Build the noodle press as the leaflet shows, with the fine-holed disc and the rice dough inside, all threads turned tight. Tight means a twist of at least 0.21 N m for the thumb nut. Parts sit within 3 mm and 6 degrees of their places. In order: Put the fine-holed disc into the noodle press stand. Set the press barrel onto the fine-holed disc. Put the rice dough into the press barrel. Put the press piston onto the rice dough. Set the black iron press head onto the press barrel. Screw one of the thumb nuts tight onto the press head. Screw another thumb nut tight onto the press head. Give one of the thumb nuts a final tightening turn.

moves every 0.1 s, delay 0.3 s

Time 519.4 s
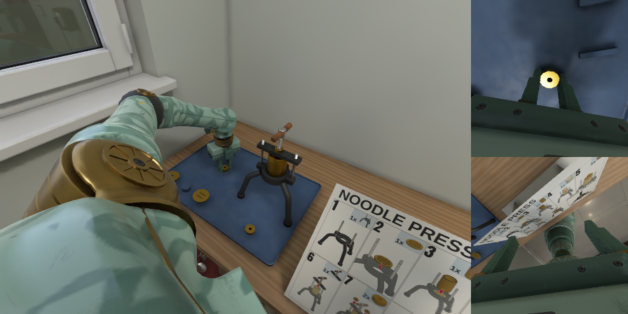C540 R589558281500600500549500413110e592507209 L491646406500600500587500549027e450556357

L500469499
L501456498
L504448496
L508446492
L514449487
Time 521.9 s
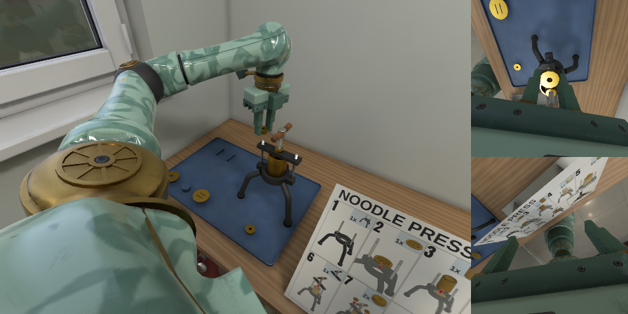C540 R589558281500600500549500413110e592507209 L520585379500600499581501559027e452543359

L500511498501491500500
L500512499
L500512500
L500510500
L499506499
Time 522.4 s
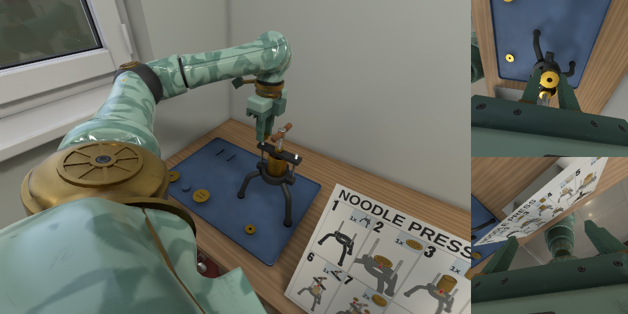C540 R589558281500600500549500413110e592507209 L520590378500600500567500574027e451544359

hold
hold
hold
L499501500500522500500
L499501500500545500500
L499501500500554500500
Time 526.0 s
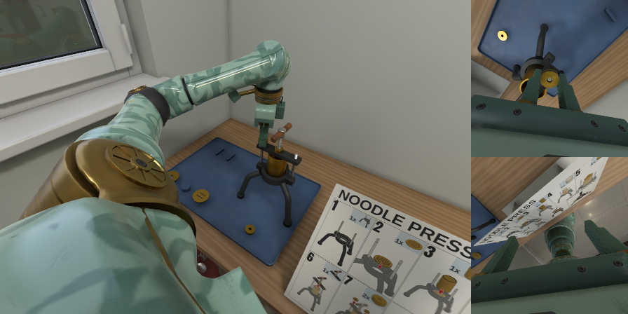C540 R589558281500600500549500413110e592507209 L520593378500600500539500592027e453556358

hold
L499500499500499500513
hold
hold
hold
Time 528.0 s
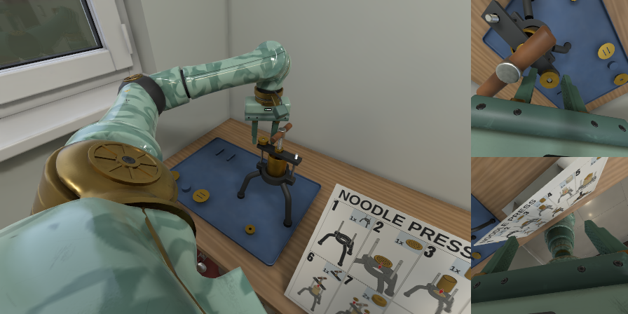C540 R589558281500600500549500413110e592507209 L520593378500600500401500483040e451549359

L499500500500444500500
L500499499500444500500
L500499499500445500500
L499499500500445500500
L499500500500445500500
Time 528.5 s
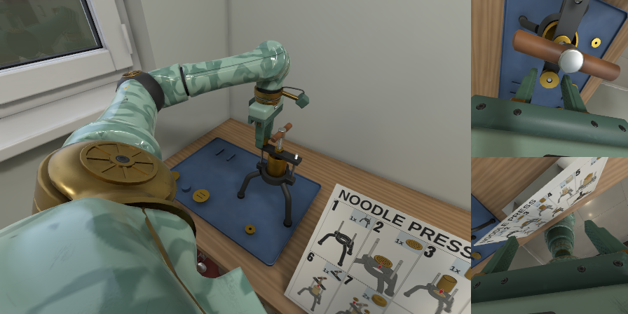C540 R589558281500600500549500413110e592507209 L520593378500600499463499407040e451547359

L500500499500445500500
L500499499500446500500
L500499500500445500500
L500499500500445500500
L500499500500445500500
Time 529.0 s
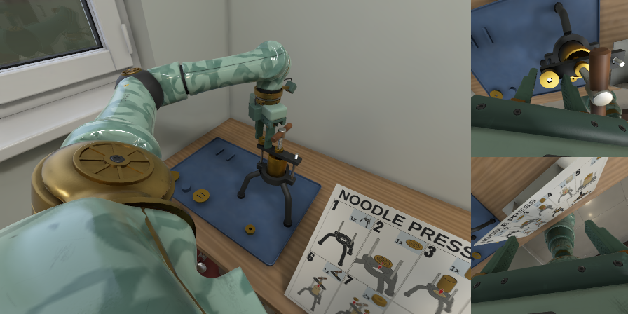C540 R589558281500600500549500413110e592507209 L520593378500600499559500419040e451546359

L499500499500445500500
L499500499500446500500
L500499499500445500500
L500499500501445500500
L500499500501445500500
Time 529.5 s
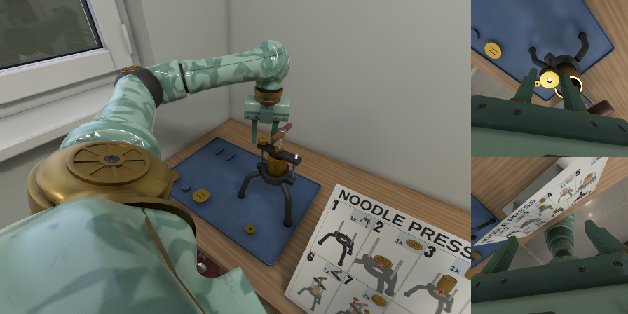C540 R589558281500600500549500413110e592507209 L520593378500600499600501507040e451545359

L500500499500457500500
L500499499500478499500
hold
L499500500500500500500
hold
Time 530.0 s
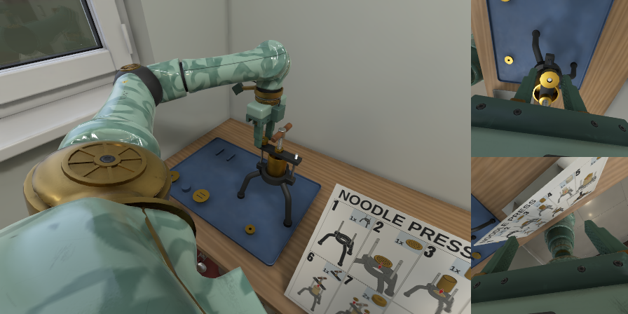C540 R589558281500600500549500413110e592507209 L520593378500600499564501577040e451544359

hold
hold
L500499499500500500460
hold
hold
hold
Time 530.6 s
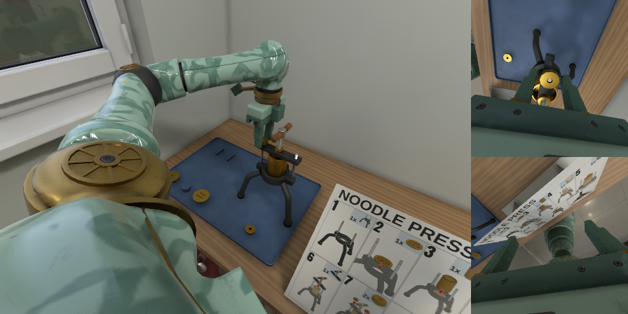C540 R589558281500600500549500413110e592507209 L520593378500600499564501577039e451544359

L500500499500504500500
L500500499500523500500
L499500499500543500500
L499500499500553500500
L499500499500555500500
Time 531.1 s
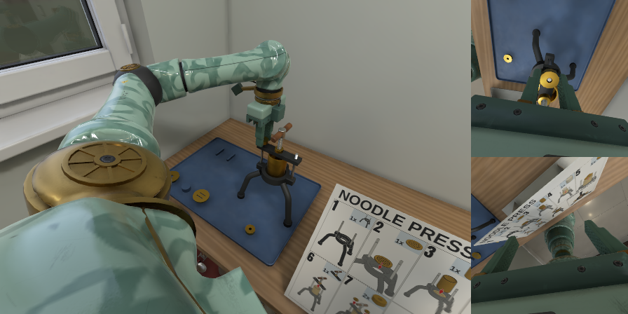C540 R589558281500600500549500413110e592507209 L520593378500600499574500567029e451545359

L500500499500555500500
L500500499500555500500
L500500499500555500500
L500500499500555500500
L499499499500555500500
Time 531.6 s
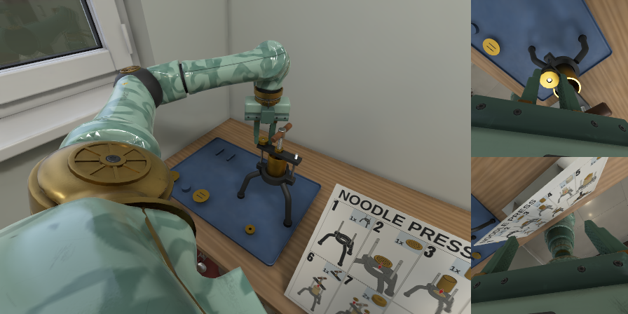C540 R589558281500600500549500413110e592507209 L520593378500600500597500474029e451546359

L499499499500555500500
L500500499500556500500
L500500499500556500500
L500500499500555500500
L500500499500555500500
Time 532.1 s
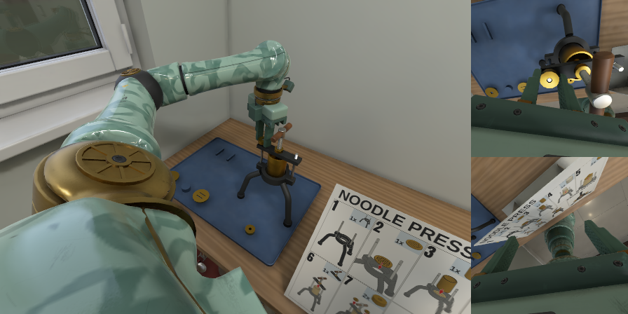C540 R589558281500600500549500413110e592507209 L520593378500600500528499404029e451547359

L500500499500555500500
L499500499500556500500
L500500499500556500500
L500500499500555500500e500500500
L500499499500555500500
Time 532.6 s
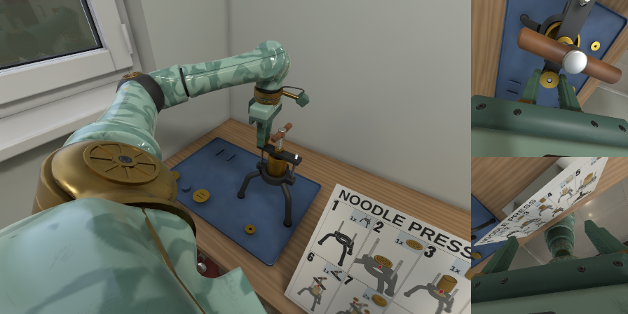C540 R589558281500600500549500413110e592507209 L520593378500600499433500426029e451549359

L500499499500555500500
L500499499500555500500
L500499499500555500500
L500499499500556500500
L500499499500555500500
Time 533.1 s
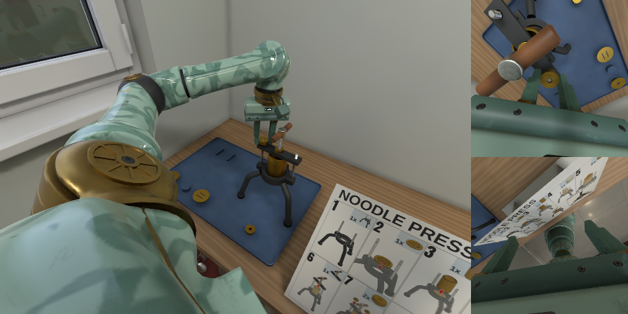C540 R589558281500600500549500413110e592507209 L520593378500600499402500518029e451550359

L500499499500555500500
L500499499500555500500
L500499499500555500500
L500499499500555500500
L500499499500556500500
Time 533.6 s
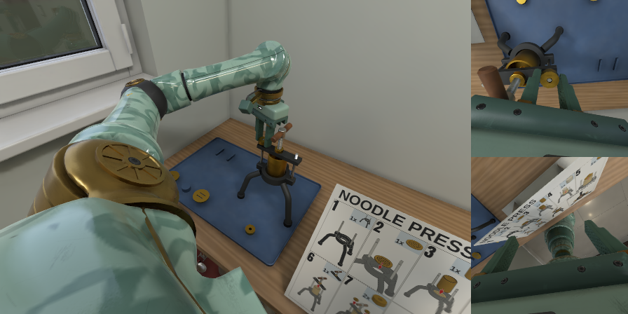C540 R589558281500600500549500413110e592507209 L520593378500600499464501593029e452552359

L500499499500552500500
L500499499500532500500
L500499499500512500500
hold
hold
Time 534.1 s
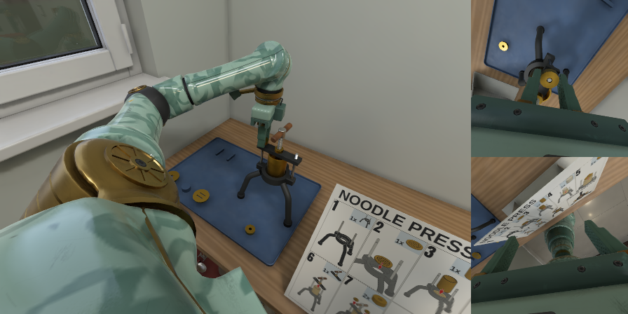C540 R589558281500600500549500413110e592507209 L520593378500600500549500587029e453555358

L500499499500500500512
hold
hold
hold
L499500500500496500500
L499500500500477500500
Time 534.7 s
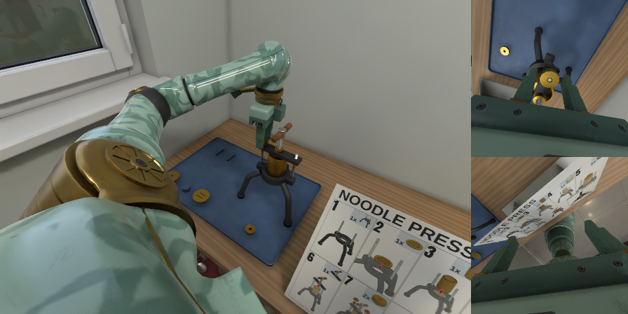C540 R589558281500600500549500413110e592507209 L520593378500600500551500586041e453555358

L499500500500457500500
L500499500500447499500
L500499499500445499500
L500499499500444500500
L500499500500445500500
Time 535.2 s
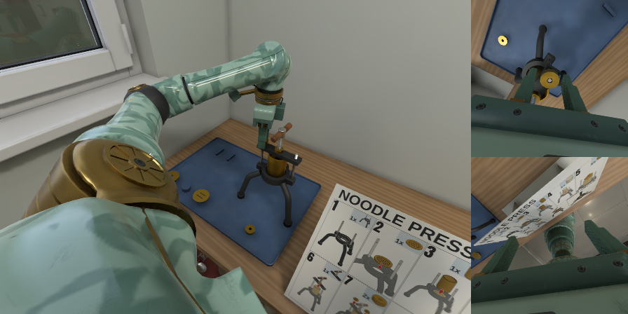C540 R589558281500600500549500413110e592507209 L520594378500600499511501599041e452553359

L500499500500445500500
L499500499500444500500
L499500499500445500500
L500499500500445500500
L500499500500444500500
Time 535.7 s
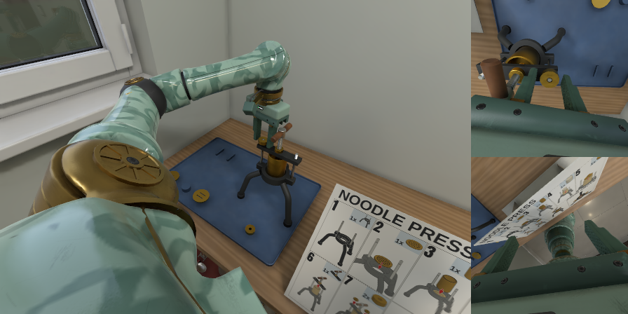C540 R589558281500600500549500413110e592507209 L520593378500600499421501561041e451550359

L500499500500445500500
L500500499500446500500
L500499499500444500500
L499500500500444500500
L499499500500445500500
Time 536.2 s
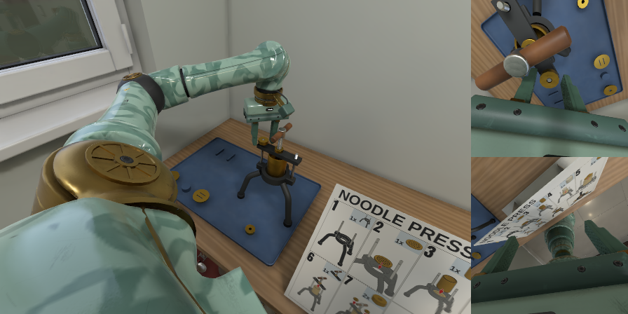C540 R589558281500600500549500413110e592507209 L520593378500600499406500465041e451548359

L499499500500445500500
L500499499500445500500
L500500499500445500500
L500500500500445500500
L500499500500444500500
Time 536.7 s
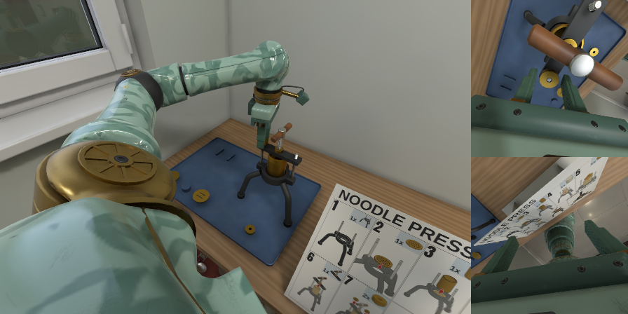C540 R589558281500600500549500413110e592507209 L520593378500600500481500402041e451547359

L500499500500445500500
L500500499500445500500
L499500499500445500500
L499499499500444500500
L500499500500445499500
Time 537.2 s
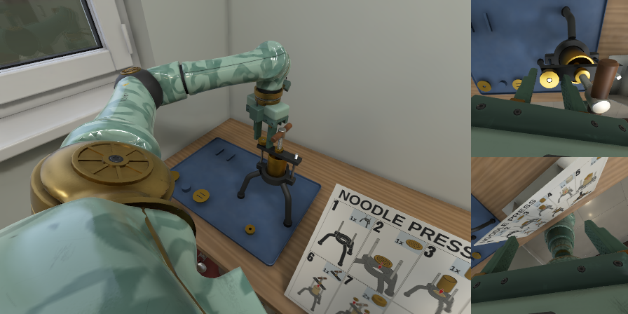C540 R589558281500600500549500413110e592507209 L520593378500600500573500432041e451546359

L500499500500445499500
L500500499500444500500
L500499499500444500500
L500500500500448500500
L499500500500468500500
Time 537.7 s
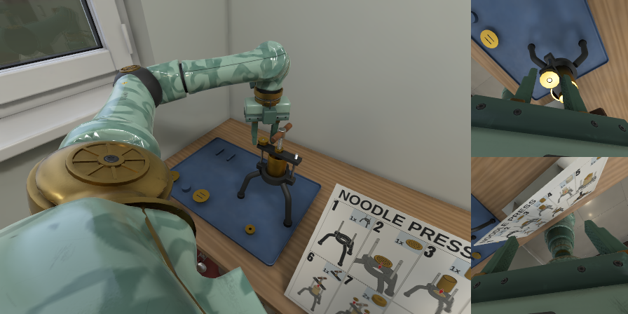C540 R589558281500600500549500413110e592507209 L520593378500600500596500527041e451545359

L500499500500488500500
L500499499
hold
L499500499500500500460
hold
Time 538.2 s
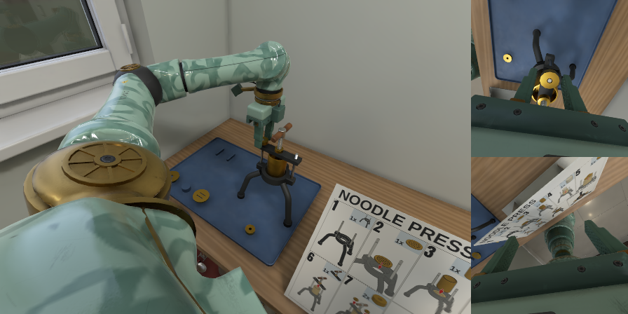C540 R589558281500600500549500413110e592507209 L520593378500600499564501577041e451545359

hold
hold
L499500499500504500500
L499500499500523500500
L499500499500544500500
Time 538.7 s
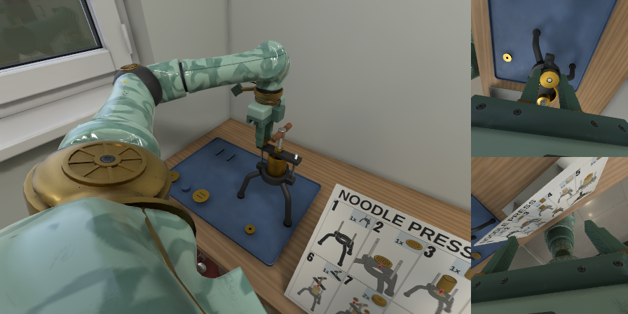C540 R589558281500600500549500413110e592507209 L520593378500600499564501577029e451545359

L499500500500554500500
L499500500500556500500
L499500500500555500500
L500500500500554500500
L500500500500556500500
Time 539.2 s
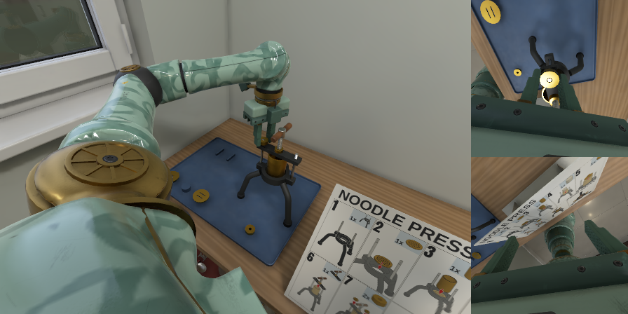C539 R589558281500600500549500413110e592507209 L520593378500600499597500524029e451545359

L500500500500556500500
L500500500500555500500
L500500499500555500500
L500500499500556500500
L500500499500555500500
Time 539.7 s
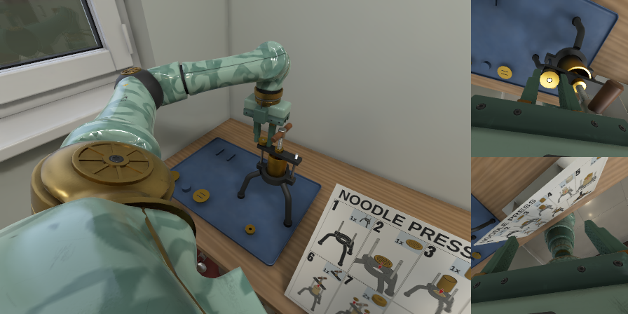C539 R589558281500600500549500413110e592507209 L520594378500600500572500431029e451547359

L500500499500555500500
L500500499500555500500
L500500499500556500500
L500500499500555500500e500499500
L500499499500555500500
